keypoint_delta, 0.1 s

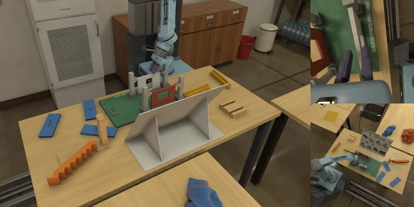R -6 665 1190, -42 87 -25, -51 0 86, 21. Base. Camera 809, 1 60 80, 100 -2 0

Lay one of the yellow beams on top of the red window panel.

R511467510505500496502500493 B500500500
